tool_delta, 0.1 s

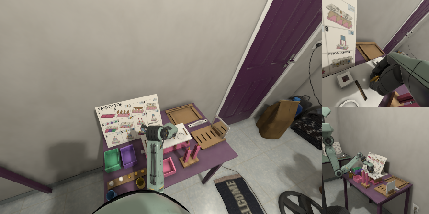R 40 691 445, 0 100 9, 67 -6 74, 5, tips 20 40 148, 31 65 150, 8 63 150, -14 52 67. Base. Head -23 43. Camera 805, 0 69 73, 100 0 0

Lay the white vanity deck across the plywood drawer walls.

R499499507500500500495t500513496i498491496m500495498r500500500 B500500500 E500500
